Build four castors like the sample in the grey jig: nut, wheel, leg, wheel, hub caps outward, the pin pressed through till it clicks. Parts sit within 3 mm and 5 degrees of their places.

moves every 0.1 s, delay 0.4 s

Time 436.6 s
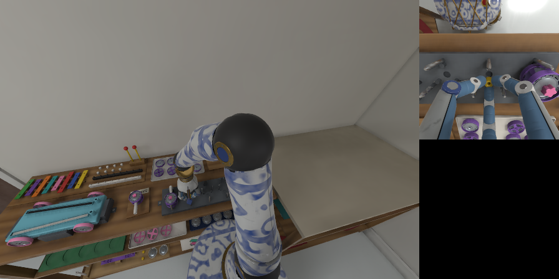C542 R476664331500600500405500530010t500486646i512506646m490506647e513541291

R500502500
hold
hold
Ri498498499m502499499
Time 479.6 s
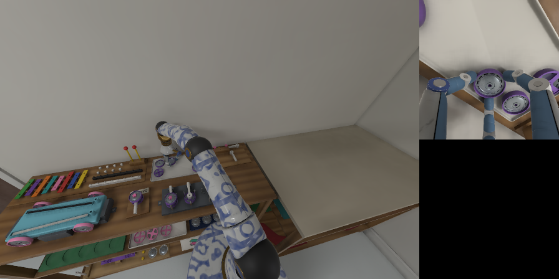C542 R439673393500600500411500455050t500468647i529517647m470517647e490590333

R506478490500504500500
R510474484500506500500
R515474475500509500500
R519475467500512499500
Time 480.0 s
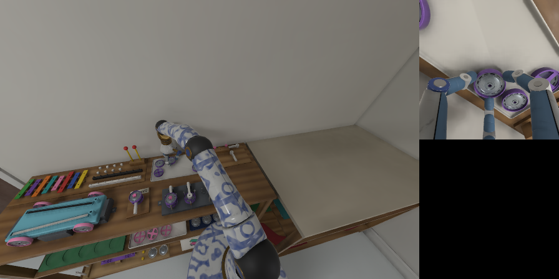C542 R439671393500600500411500455050t500469647i529517647m471517647e491588333

R523478463499514499500
R524483462499514499500
R525487461499515499500
R525489459499516499500
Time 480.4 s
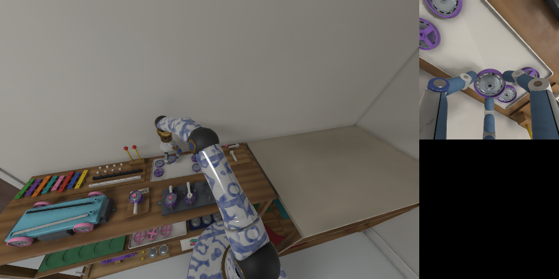C542 R443661387499600500407500462050t500469647i529517647m471517647e496574327

R526492459499516499500
R526495459499515499500
R525497459499515499500
R524498460499515500500
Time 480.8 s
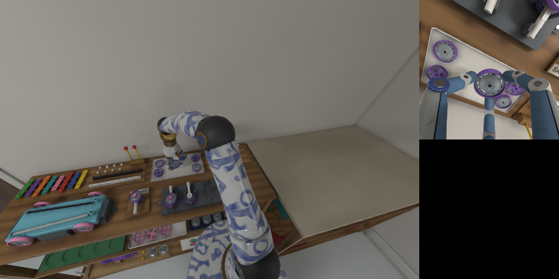C542 R454652369500600501401500485050t500469647i529517647m471517647e504556314

R523500463499514500500i490492497
R520503469499512499500
R513505478499509499500
R508505486499505499500
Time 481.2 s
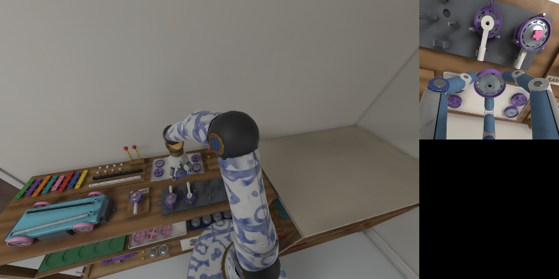C542 R466650351500600501400500509050t500469647i529517647m471517647e511545298

R504504494499502499500
R501501498499501500500
R500500500
hold
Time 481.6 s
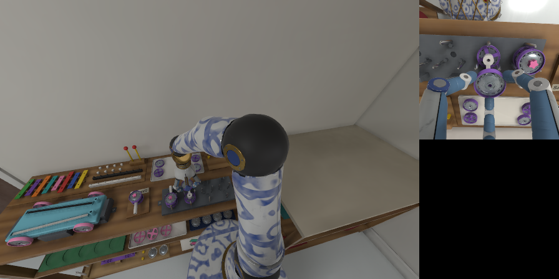C542 R474651337500600501404499528050t500469647i529517647m471517646e516540287

R500500499
R502504493
R504509487
R503511490
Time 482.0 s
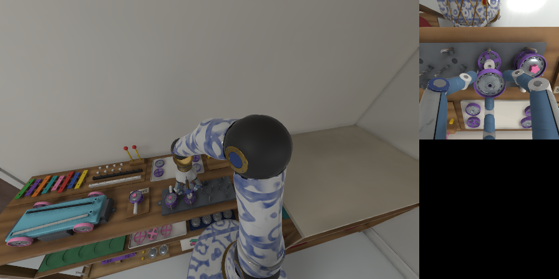C542 R475652335500600500405500530050t500469647i529517647m471517646e517539286

R501512496
R500512500
R500511500
R501508500
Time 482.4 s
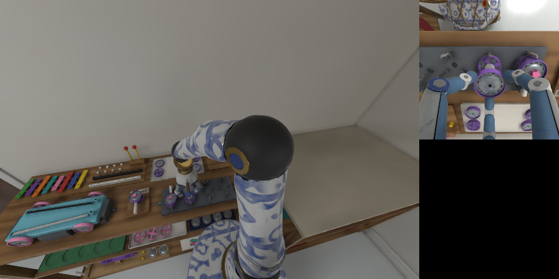C542 R476654332500600500404500530050t500469647i529517647m471517646e517539286

R500504500
hold
Ri489494496m509494497
hold
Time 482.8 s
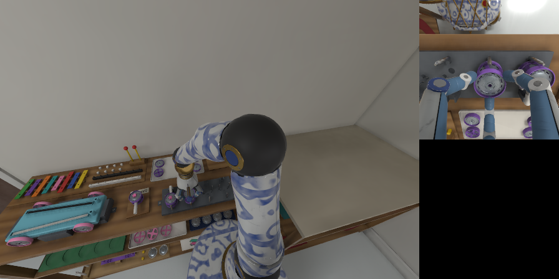C542 R476659331500600500404500530050t500469647i529517647m471517646e515540288

hold
R500500500t500504499i495497499m505497499
R500501500t500501500i501500500m501500500
Rt500499500m499501500
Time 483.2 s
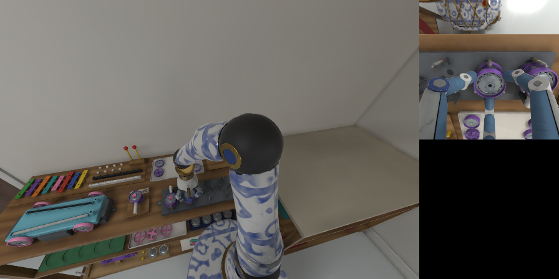C542 R476660331500600500404500530050t500469647i529517647m471517646e515540289

Rt500498500i501500500m499501500
Rt500498500i502501500m498501500
R500498501t500497500i502501500m498501500
R501494502t500495500i503502500m497502500
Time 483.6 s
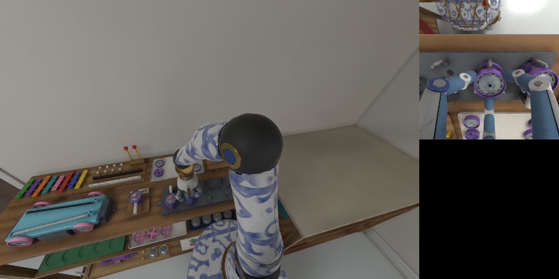C542 R476661331500600500404500530052t500468647i530518647m470518647e515540289

R502490503i502501500m499501500
R504486510500499500500m499500500
R507484518500498500500
R510485525500496500500
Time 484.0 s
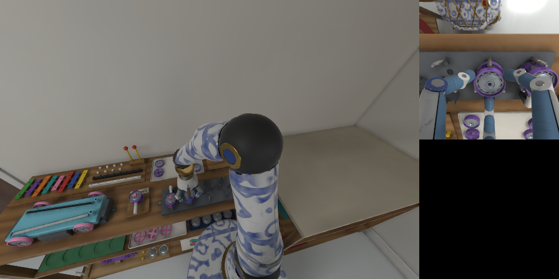C542 R476660332500600500404500530057t500464647i532519647m468519647e515540289

R512486532500496500500
R514488538500495500500
R517489543501495500500
R518492544501495500500
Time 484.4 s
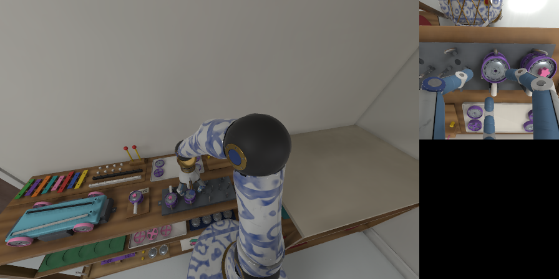C542 R478654337500600500404500527061t500461647i534519647m467519647e517540288

R517494544500494500500
R517495544500494500500
R517496544501495500500
R517497544501495500500
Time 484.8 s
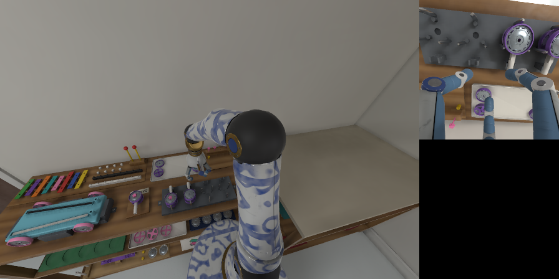C542 R485649355500600500402500520061t500461647i534519647m467519647e518542294

R518498544501495500500
R518500545501494501500
R517500544501494501500
R517501544501495500500
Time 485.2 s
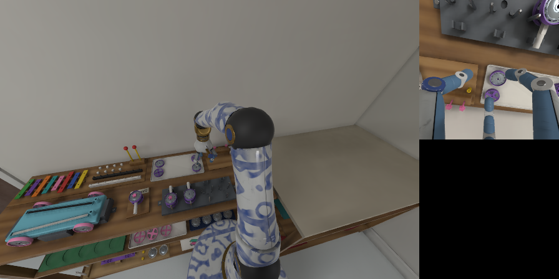C542 R492647372500600499401500512061t500461647i534519647m467519647e519547306

R517503543501495500500
R516504539501495500500
R513505533501496500500
R509507524
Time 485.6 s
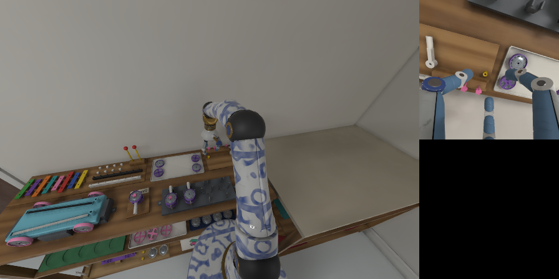C542 R501646394500600499400500502061t500461647i534519647m467519647e522556319

R506507515501499500500
R503504507501499500500
hold
hold
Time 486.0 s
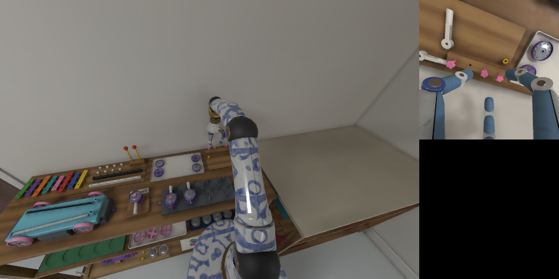C542 R508648410500600499400500496061t500461647i534519647m467519647e523569332

hold
hold
R500505498t500504500i497498500m503498500
R500510497t500506500i495497500m505497500
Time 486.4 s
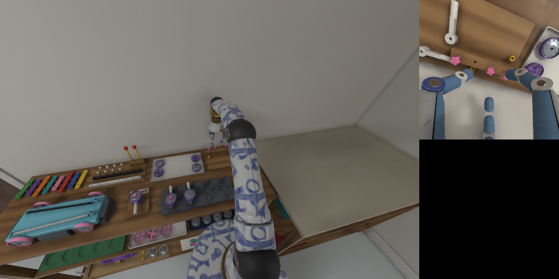C542 R509650413500600499400500495061t500461647i534519647m467519647e524573335

R501511497t500506500
R501510499t500506500i495497500m505497500
R500510499t500506500i495497500m505497500
R500509500t500507500i495497500m505497500
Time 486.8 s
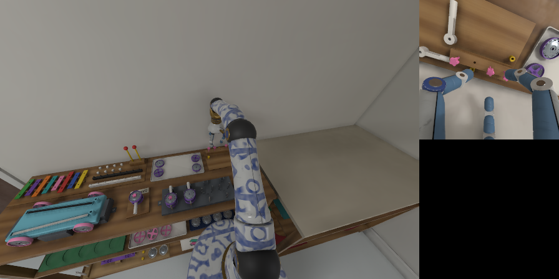C542 R509651413500600500400500495058t500463647i532519647m468518647e524573335

R500507500t500507500i495497500m505497500
R500507500t500506500i495497500m505497500
R500507500t500507500i495497500m505497500
R500506500t500507500i495497500m505497500
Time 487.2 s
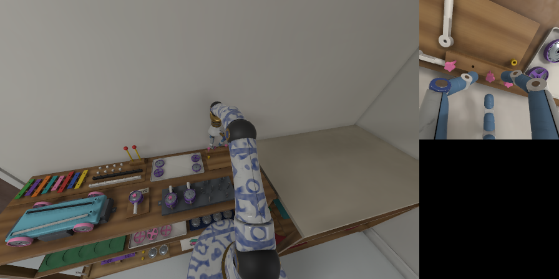C542 R509656412500600500400500495043t500471647i526515647m474515647e524573335

R500504499t500507500i495497500m505497500
R500503499t500507500i495497500m505497500
R500502500t500507500i495497500m505497500
R500502500t500507500i495497500m505497500
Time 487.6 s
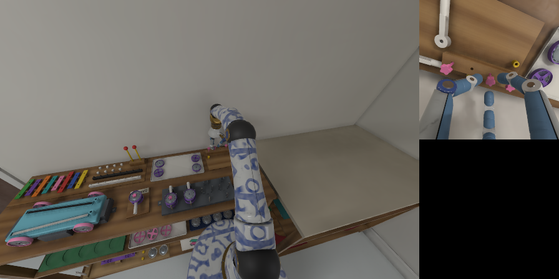C542 R509659412500600500400500495028t500480647i520512647m480511647e524574336

Rt500507499i495497499m505497499
Rt500504497i495497497m505497497
Rt500509494i489493493m511494493
Rt500513492i483490490m517490490
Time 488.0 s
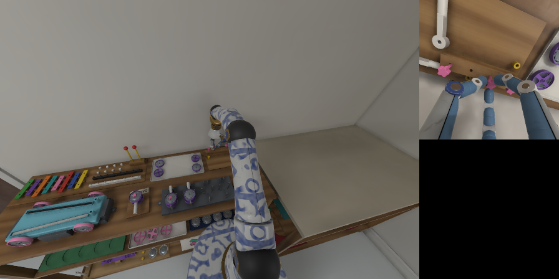C542 R509661412500600500400500495014t500488648i515509647m485508647e524575336

Ri483491490m517490490
hold
hold
hold
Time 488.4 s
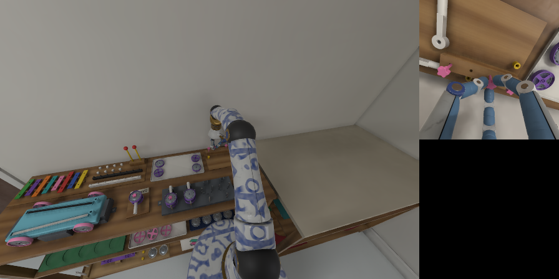C542 R509661412500600500400500495011t500490647i514508647m487508646e524575336

hold
R500499500
R500497500
R500493500
R500487500
R500481499
R497476492
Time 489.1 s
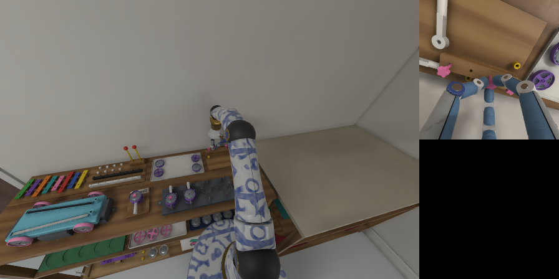C542 R509661412500600500400500495011t500490646i514508646m487507646e524575336

R493474482
R487475469
R483480458
R481484453
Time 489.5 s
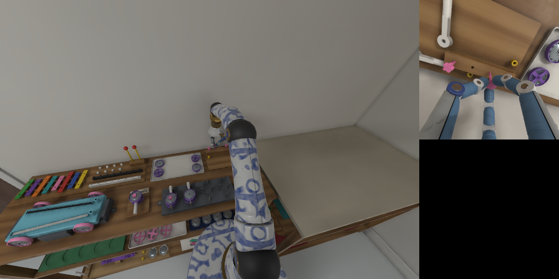C542 R509655412500600500400500495010t500490646i514508646m487507646e524573335

R480488451
R480492451
R480493450
R480495449
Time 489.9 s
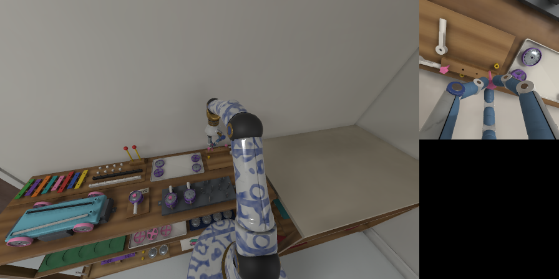C542 R504645399500600500400500495010t500490646i514508646m487507646e523559323

R480496450499499499500
R480498451
R480499450
R480500449
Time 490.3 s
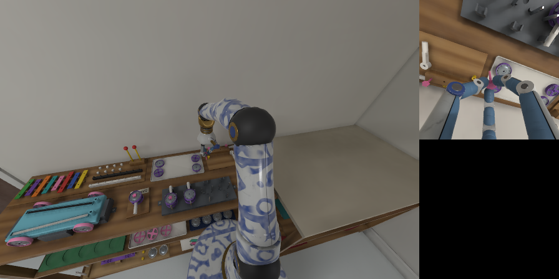C542 R495641377500600501400500495010t500490646i514508646m487507646e522547307

R480502451
R482504457
R485504464
R489506474
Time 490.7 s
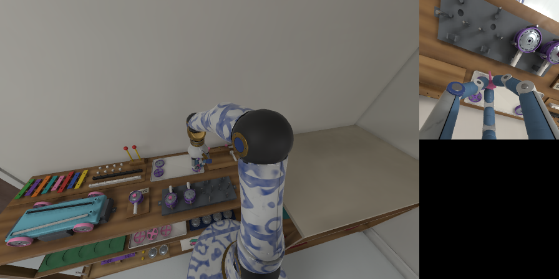C542 R486640355500600501400500494010t500490646i514508646m487507646e521540291

R493507483i482492490m517492490
R497504492
hold
hold
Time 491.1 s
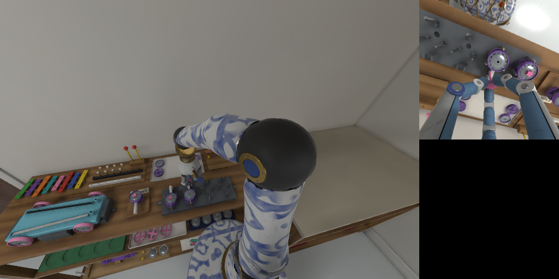C542 R478641336500600501400500494010t500490646i514508646m487507646e521537280

hold
R500501501
R500503501
R500505501
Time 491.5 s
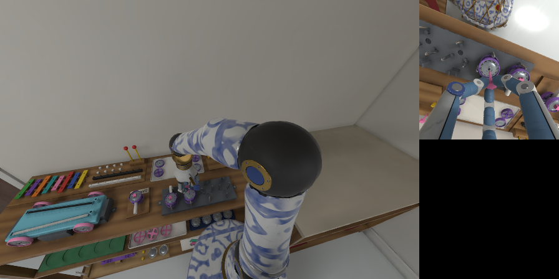C542 R476643331500600500400500494010t500491646i513508646m487508646e521537279

R501506500
R501506500
R500505500
R500505500
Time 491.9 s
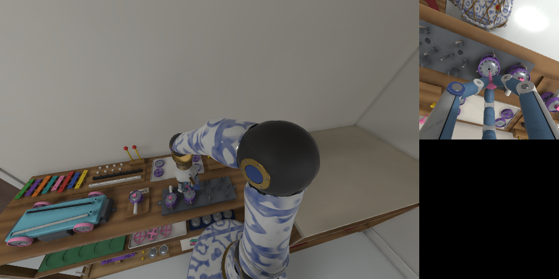C542 R476644332500600500400500494010t500491646i513508646m487508646e521537280

R500505500
R500505500
R500506500
R501506500
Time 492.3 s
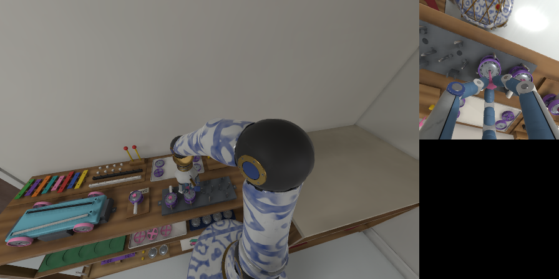C542 R476647332500600500400500494010t500491646i513508646m487508646e520538281

R501505500
R500505500
R500505500
R501505500
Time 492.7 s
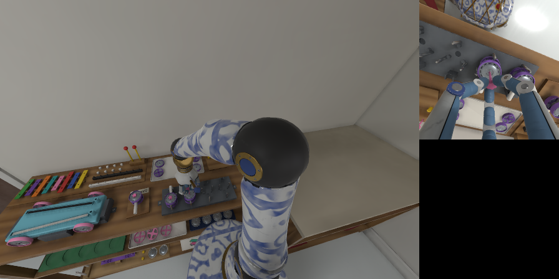C542 R476649332500600500400500494010t500491646i513508646m487508646e519538283

R501506500
R501507500
R501507500
R501507500
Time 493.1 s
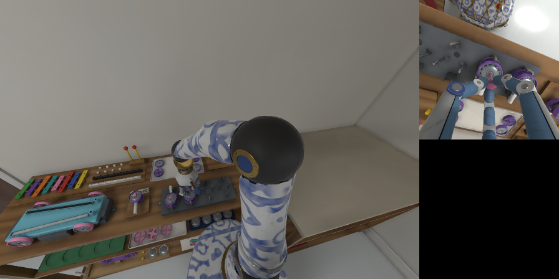C542 R476651332500600500400500494010t500491646i513508646m487508646e519538284

R500508500
R500509501
R501511500500501499500t500511495
R501512500t500512493i484491491m516490491
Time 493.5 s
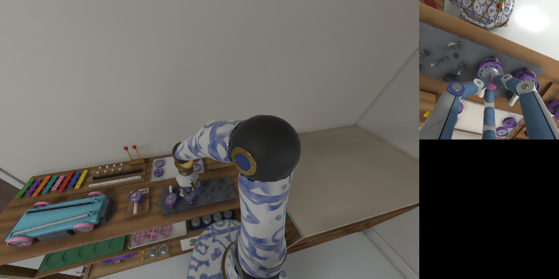C542 R476653332500600500400500494010t500491646i513508646m487508646e519539285

R501509500
hold
R500504501500500500500
hold
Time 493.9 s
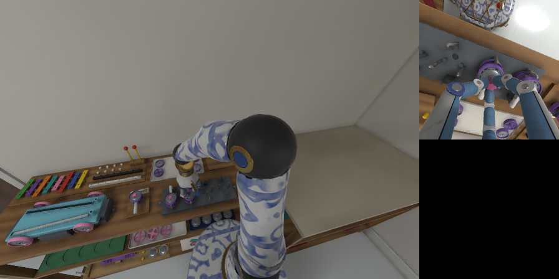C542 R476655332500600500400500495010t500491646i513508646m487508646e518539287

hold
R501502500t500507497i491495496m509495496
Rt500501500i499499500m501499500
R500502500t500499500i501500500m499500500
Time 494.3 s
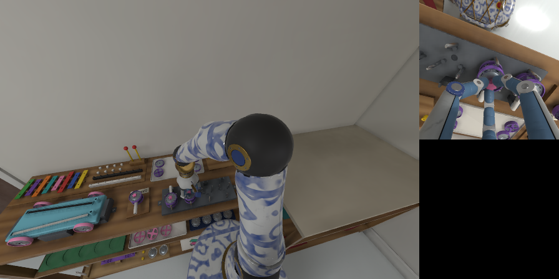C542 R477657332500600500400500495010t500491646i513508646m487507646e517540288

Rt500499500i501501500m499501500
Rt500498499i501501499m499501499
R501500500t500497500i502501500m498501500
R501497500t500491500i505503500m494503500
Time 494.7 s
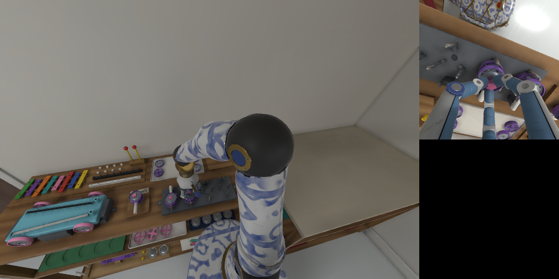C542 R477657332500600500400500495012t500490647i514508646m486508646e518540287

R500494500i505503500
R498488500t500494500i502502500m497502500
R497484500i499500500m501500500
R498489500
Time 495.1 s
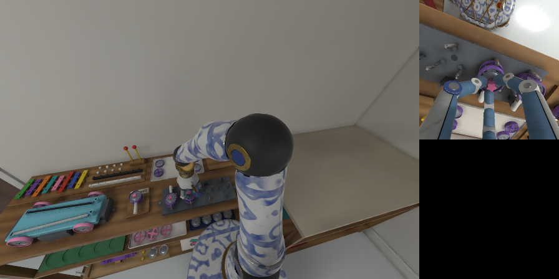C542 R477657332500600500400500495017t500487646i517509646m484509646e518540287

hold
hold
hold
Rt500504501i497498501m503498501
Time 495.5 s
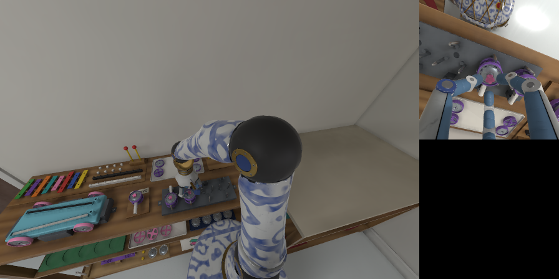C542 R476652332500600500400500495027t500479646i519511646m481511646e519539285

hold
Rt500505500i496498500m504498500
Rt500506500i495497500m505497500
Rt500506500i495497500m505497500
Rt500506500i495497500m505497500
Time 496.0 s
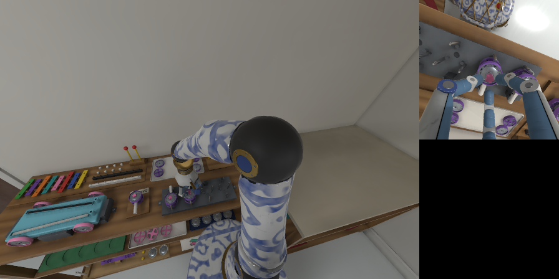C542 R476651332500600500400500495023t500481647i517510647m483510647e519539284

Rt500506500i495497500m505497500
Rt500506500i495497500m505497500
Rt500505500i495497500m505497500
Rt500502499i498499499m502499499
